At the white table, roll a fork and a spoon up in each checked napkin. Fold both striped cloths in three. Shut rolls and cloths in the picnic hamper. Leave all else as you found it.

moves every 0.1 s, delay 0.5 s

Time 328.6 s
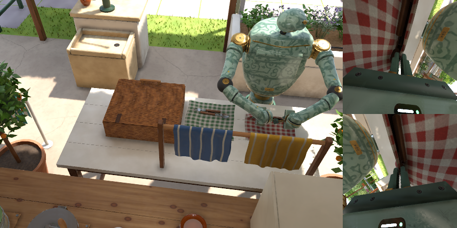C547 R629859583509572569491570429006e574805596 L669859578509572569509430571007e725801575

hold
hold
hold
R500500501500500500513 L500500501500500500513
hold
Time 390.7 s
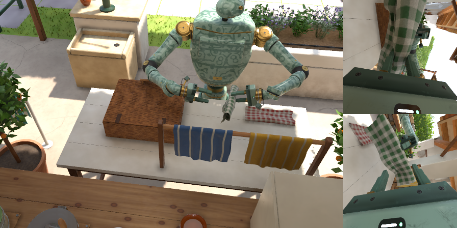C547 R549799561598515486514401490065e463803632 L579802566406529516475405521032e682793608

R511502491498499496500 L496498493506498507500e491517505
R507501493 L497498494504499504500e493511503
R502498499499500499500 L498497500501500502500
hold
hold
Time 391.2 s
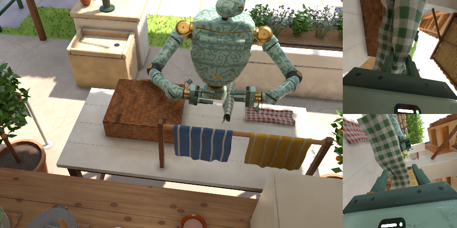C547 R555797558599504486504400498065e469807630 L576799566401508514493400506032e677805611

hold
hold
hold
hold
R499499501 L500499501
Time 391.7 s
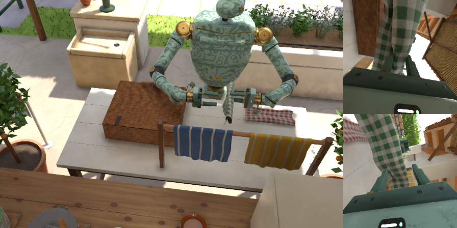C547 R558798556599500487500400500065e473809628 L575798564401500513500400500032e674810612

hold
hold
hold
hold
hold
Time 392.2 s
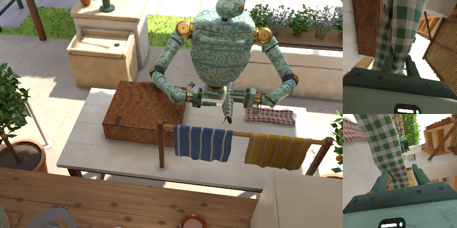C547 R558798556599500487500400500065e473809628 L575798564401500513500400500032e674810612

hold
hold
hold
hold
hold
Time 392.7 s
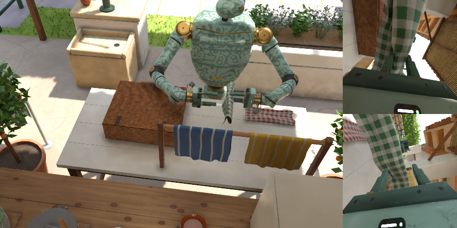C547 R558798556599500487500400500065e473809628 L575798564401500513500400500032e674810612

hold
hold
hold
hold
Re496495499
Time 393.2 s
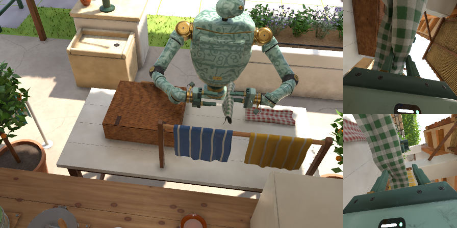C547 R558798556599500487500400500065e473809628 L575798564401500513500400500032e674810612

R501500501e490486497
Re486478496
Re486475495
R500499501e488474495
Re491474494
Re493474494
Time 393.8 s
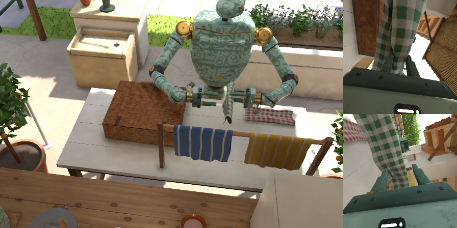C547 R558798556599500487500400500065e472808628 L575798564401500513500400500032e674810612

R501500501501500499500e495474493
Re496474493
Re498474493
R500500500e500476494
Re501479495 L500499501
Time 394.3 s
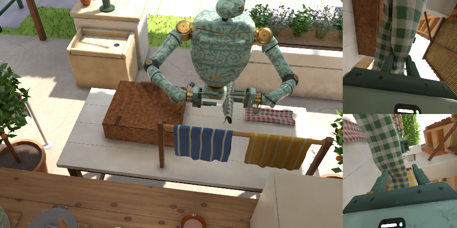C547 R558798556599500487500400501065e465795625 L575798564401500513500400500032e674810612

hold
hold
hold
hold
hold
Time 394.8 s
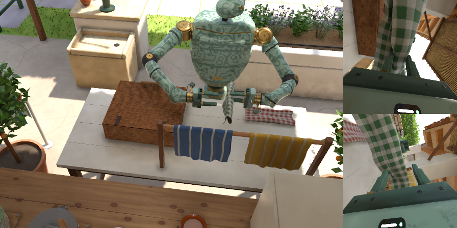C547 R558798556599500486500400500065e464781622 L575798564401500513500400500032e674810612

R504499500
R508500500
R511500499
R513499499
R514499499
R514500499
R514500498
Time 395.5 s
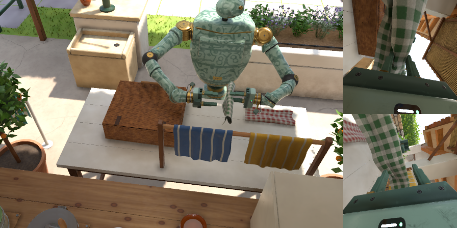C547 R559798556599500487500400500065e464778621 L574798564401500513500400500032e674810612

R514500498
R514500499
R514500500
R514500499
R514499499
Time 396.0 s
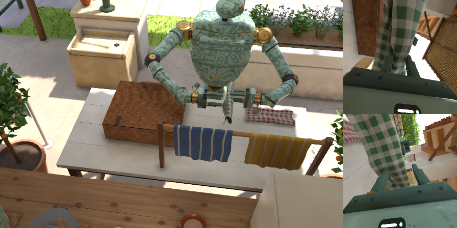C547 R566798555599500487500400500065e468780618 L575798564401500513500400500032e674810612

R513499498
R513500499
R510500499
R506499500500499500500
hold
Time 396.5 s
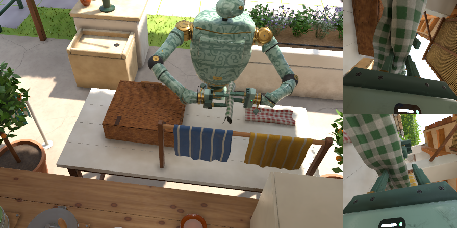C547 R574798554599500487500400500065e473781615 L575798564401500513500400500032e674810612

hold
hold
hold
hold
hold
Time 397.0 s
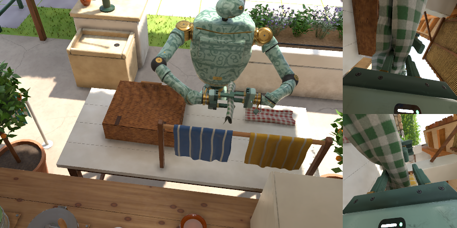C547 R579798553599500487500400500065e477781613 L575798564401500513500400500032e674810612

hold
R500499500500500500495
hold
R501500501500500500495
hold
R500499501500500500495
hold
R500499501500500500495
R500500501
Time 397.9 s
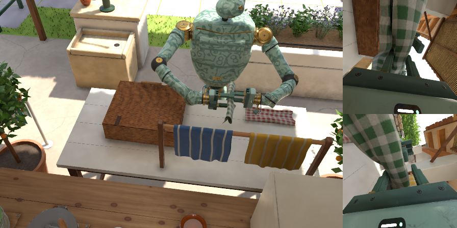C547 R579798553599500488500400500060e477781612 L575798564401500513500400500032e674810612

R500500500500500500495
hold
R500499501500500500495
hold
R500499501500500500495
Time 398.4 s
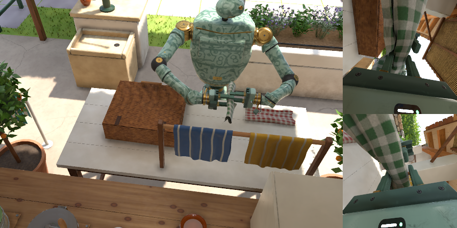C547 R580798553599500488500400500045e477781612 L575798564401500513500400500032e674810612

hold
hold
R500499500500500500495 L500500501500500500505
L500499501500500500505
R500500501500500500495 L500499501500500500505
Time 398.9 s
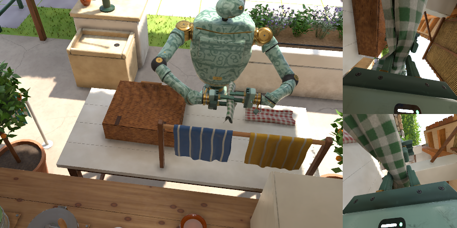C547 R580798553599500487500400500035e477781612 L575798564401500513500400500032e674810612

L500499500500500500505
R500499501500500500495 L500500500500500500505
L500500501500500500505
R500499500500500500495 L500500501500500500505
L500499501500500500505
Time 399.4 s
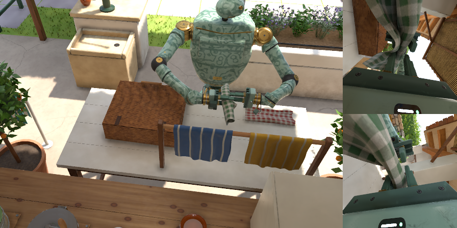C547 R580798553599500487500400500027e477781612 L575798564401501513500400500023e674810612

R500499501500500500495 L500500501500500500505
L500500501500500500505
L500500501500500500505
R500499501 L500500501500500500505
L500500501500500500505
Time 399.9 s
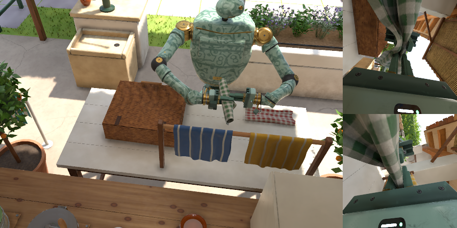C547 R579798553599500487500400500015e477781612 L575798564401500513500400500010e674810612

hold
L500500500500500500505
hold
hold
hold
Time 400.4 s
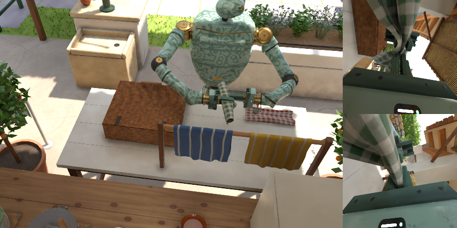C547 R579798553599500488500400500015e477781613 L575798564401500513500400500004e674811613

L500499501
hold
hold
L500500501500500499538
hold
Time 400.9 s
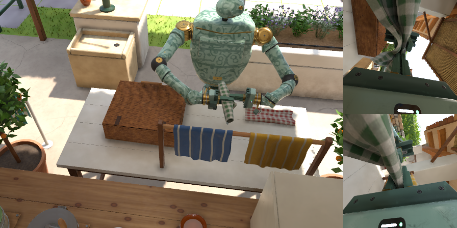C547 R579798553599500487500400500015e477781613 L575798564401499513501400500002e674811613

hold
hold
hold
hold
hold
hold
